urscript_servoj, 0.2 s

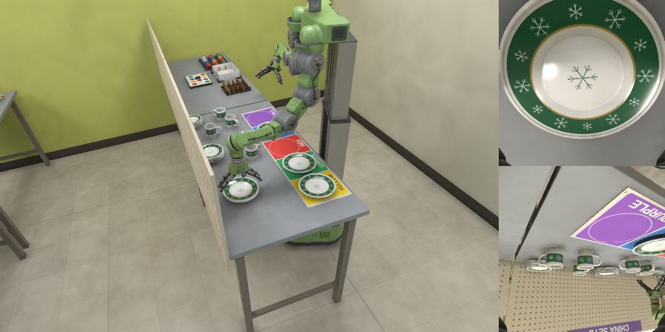R joints 81 0 76 14 142 161 -106, 261 -537 974, 41 53 -74, -79 62 0, 126, tips 18 -101 127, 18 102 128, -18 102 128, -18 -102 129. L joints 39 1 45 54 137 124 -62, 436 482 875, 0 0 -100, 94 34 0, 126, tips 18 101 127, 18 -101 129, -18 -102 129, -18 102 129. Torso joints 784. Base. Camera 303 1685 1919, 5 -79 -61, -100 -1 -7
servoj([1.4143, -0.0041, 1.3283, 0.2516, 2.4869, 2.8040, -1.8419]) # right
rq_move(0) # right
set_thumb([0.018, -0.101, 0.127]) # right
set_index([0.018, 0.102, 0.128]) # right
set_middle([-0.018, 0.102, 0.128]) # right
set_ring([-0.018, -0.102, 0.129]) # right
servoj([0.6766, 0.0144, 0.7804, 0.9466, 2.3840, 2.1626, -1.0793]) # left
rq_move(0) # left
set_thumb([0.018, 0.101, 0.127]) # left
set_index([0.018, -0.101, 0.129]) # left
set_middle([-0.018, -0.102, 0.129]) # left
set_ring([-0.018, 0.102, 0.129]) # left
set_torso([0.784])
set_base([0.000, 0.000, 0.0000])

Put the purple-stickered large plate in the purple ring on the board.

servoj([1.4067, -0.0007, 1.3179, 0.2619, 2.4908, 2.8002, -1.8302]) # right
set_index([0.018, 0.102, 0.129]) # right
set_middle([-0.018, 0.102, 0.129]) # right
servoj([0.6722, 0.0271, 0.7702, 0.9383, 2.3872, 2.1561, -1.0711]) # left
set_index([0.018, -0.102, 0.128]) # left
set_ring([-0.018, 0.102, 0.128]) # left
set_base([0.000, 0.000, 0.0002])
